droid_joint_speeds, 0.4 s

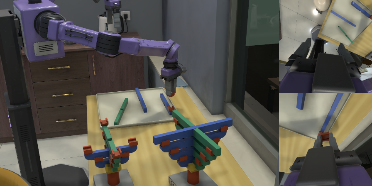R joints 76 57 88 73 -67 -89 -69, 566 -407 116, 0 0 -100, 93 37 0, 26. L joints 131 7 71 90 102 97 -138, 421 -54 402, 0 0 -100, 0 -100 0, 94. Torso joints 805. Base. Camera -190 -1789 772, 36 85 -39, 91 -41 -4

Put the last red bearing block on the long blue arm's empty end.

[-0.02, -0.23, 0.05, 0.02, -0.06, -0.07, -0.40, 1.00, 0.00, 0.00, 0.00, 0.00, 0.00, 0.00, 0.00, 0.00, 0.000, 0.000, 0.000, 0.000]
